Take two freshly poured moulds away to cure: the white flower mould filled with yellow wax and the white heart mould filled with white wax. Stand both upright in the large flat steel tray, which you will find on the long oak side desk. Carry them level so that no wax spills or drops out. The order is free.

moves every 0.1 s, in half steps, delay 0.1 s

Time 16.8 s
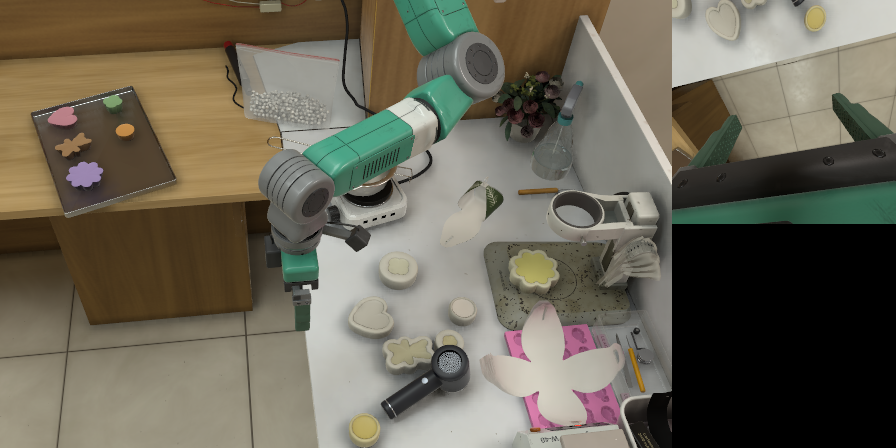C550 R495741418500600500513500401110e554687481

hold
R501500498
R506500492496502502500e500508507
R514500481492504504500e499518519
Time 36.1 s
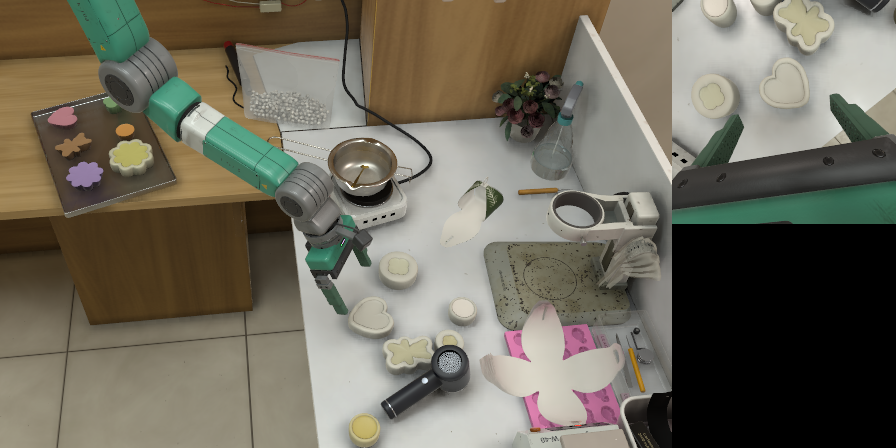C550 R519790456539591483461500408105e425714510

hold
hold
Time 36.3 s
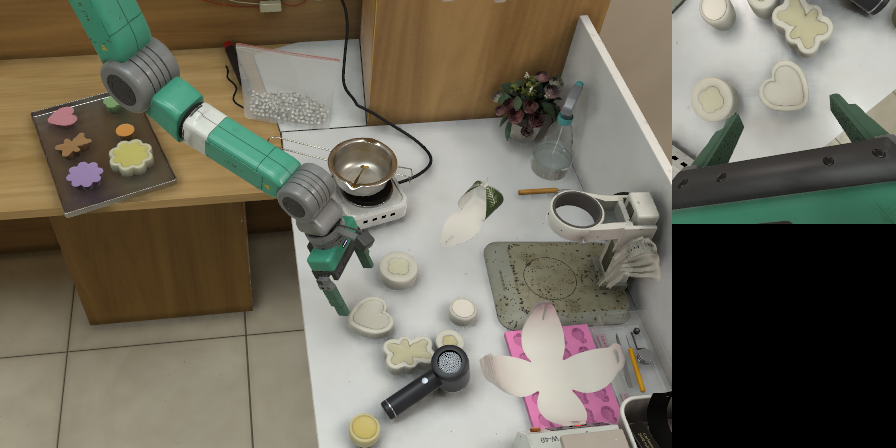C550 R520790456539591484461500408105e426713510

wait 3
R498502499
hold
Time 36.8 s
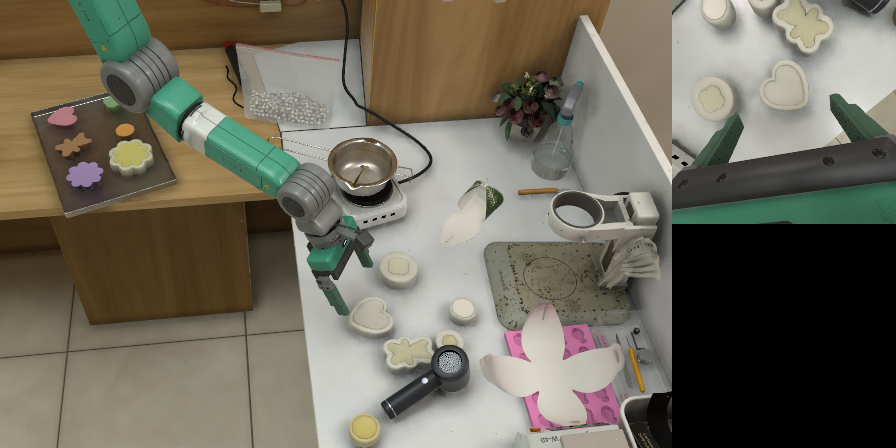C550 R520790456539591484461500408105e426713510

hold
hold
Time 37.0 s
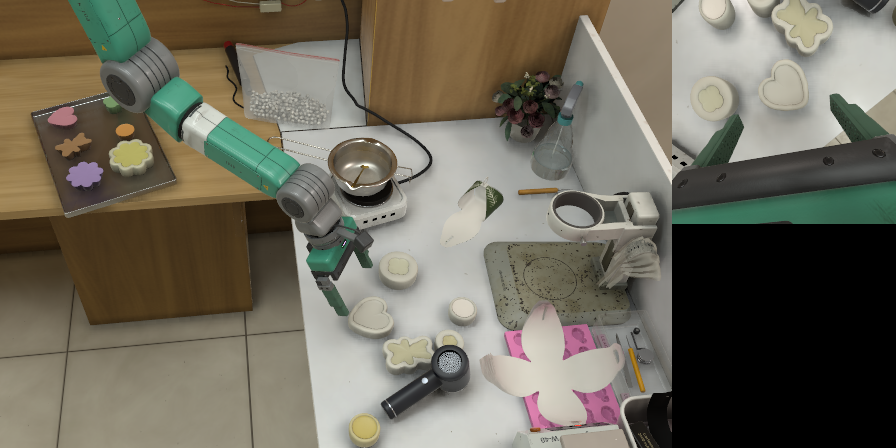C550 R519790456539591484461500408105e426713510

R504510501
R511522498
R519540494
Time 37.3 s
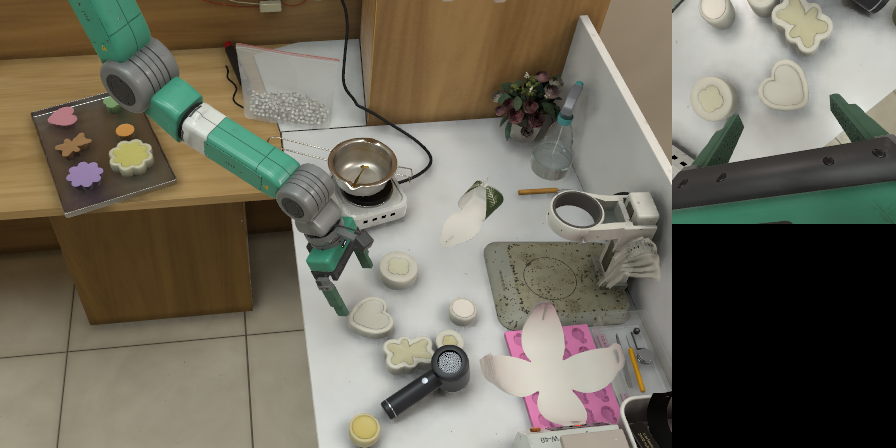C550 R520791456539591484461500408105e427713509

R527554490
R528566488
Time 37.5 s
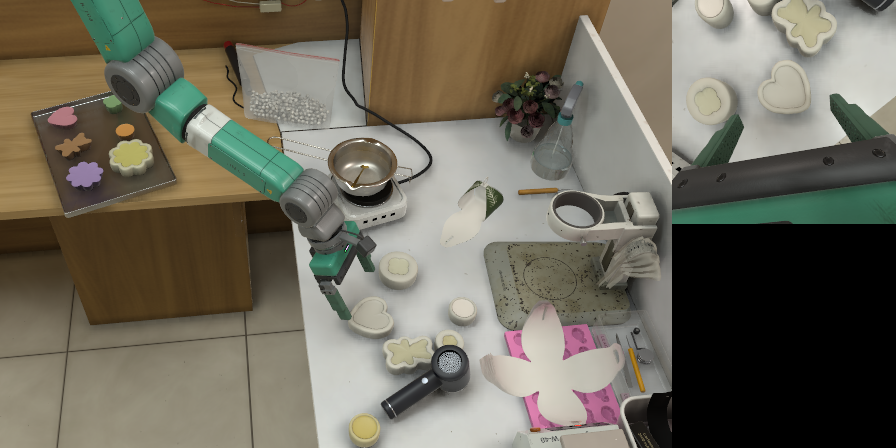C550 R521794455539591484461500408105e429712509

R529564487
R523550489
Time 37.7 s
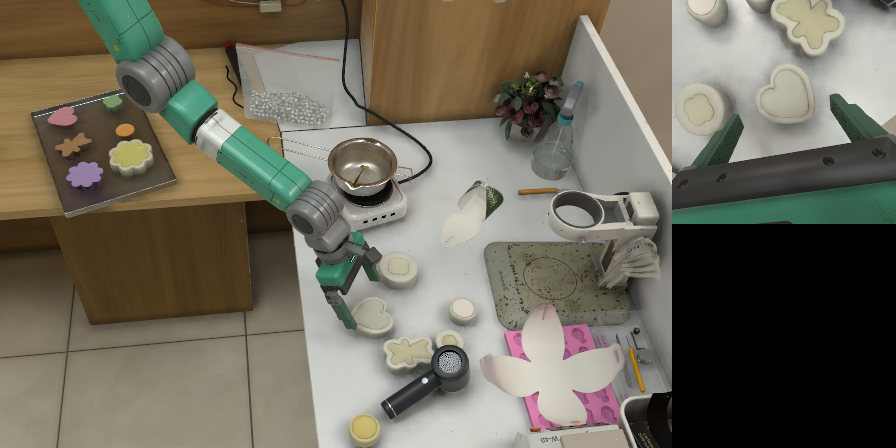C550 R524800454539591484461500408105e435709506

R516534495
R507518498
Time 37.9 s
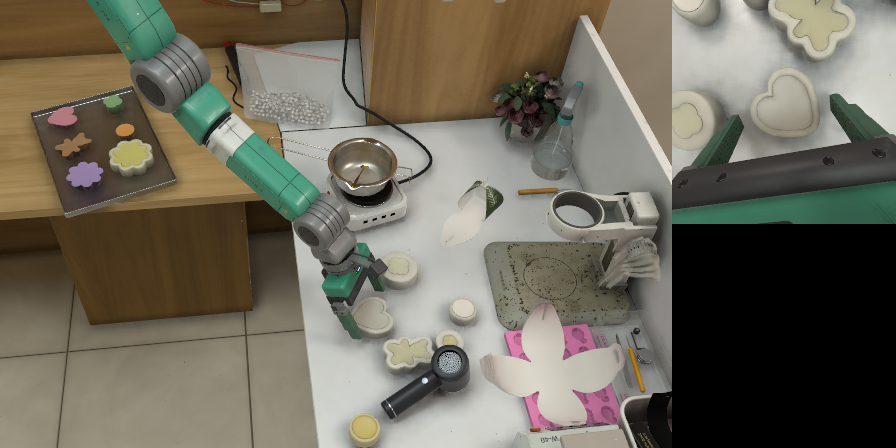C550 R527806453539591484461500408105e444704500

hold
hold
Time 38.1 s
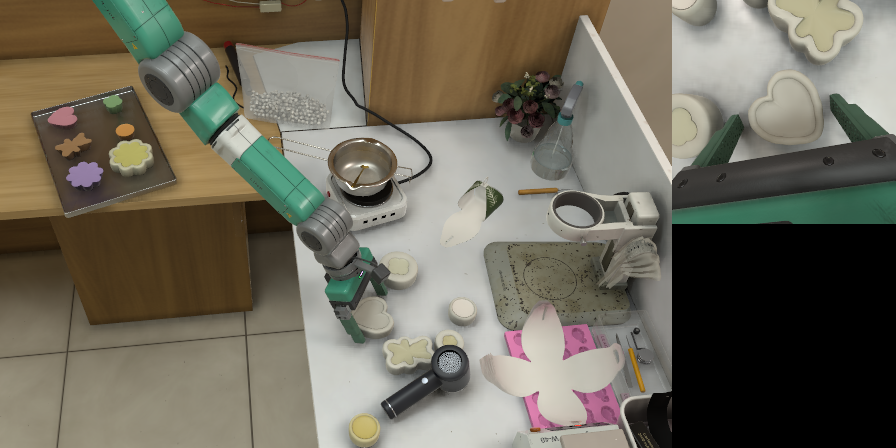C550 R528808453539591484461500408105e446703499

R499500502500498500472
hold
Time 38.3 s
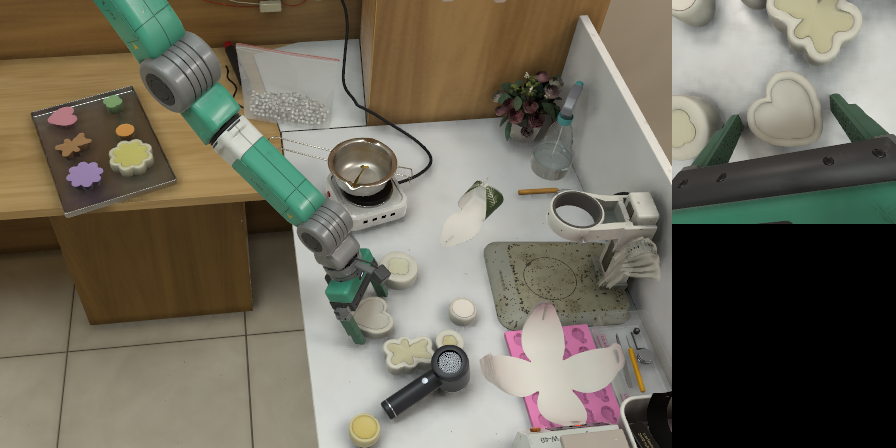C550 R528808453539591484461500408105e446703499

hold
hold
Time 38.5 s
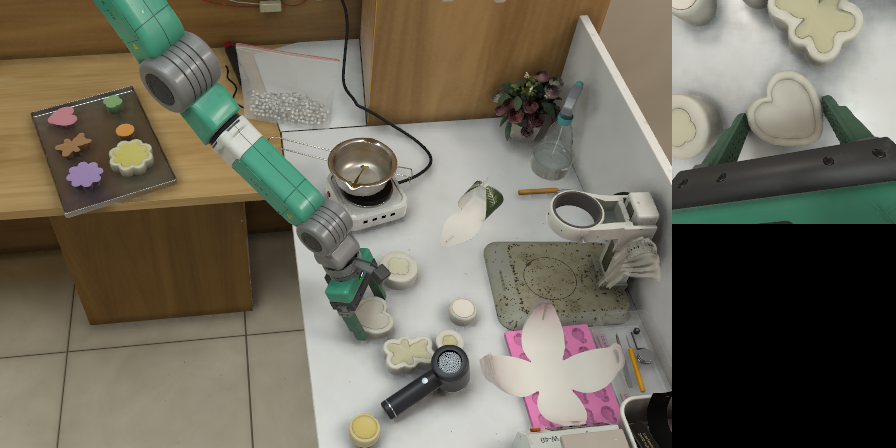C550 R528808453539591484462500408082e446703499

hold
R500500500500500500494
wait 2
R500490500
R500476500
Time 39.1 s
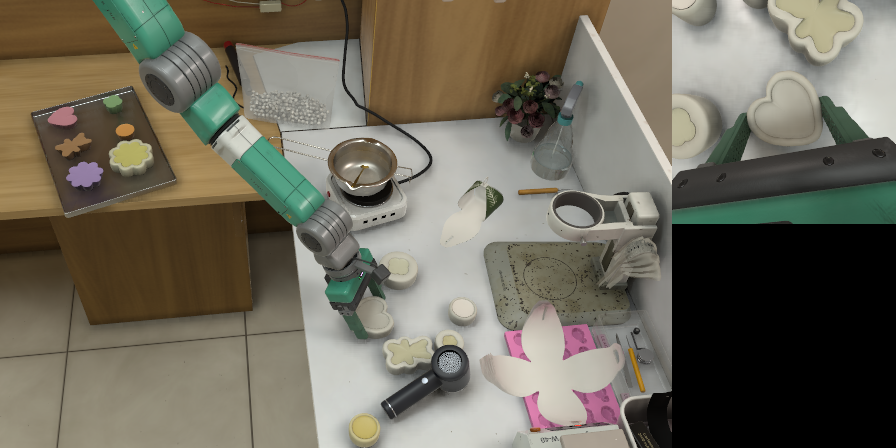C550 R528808453539591484462500408082e445703500

R500454500
R499438502
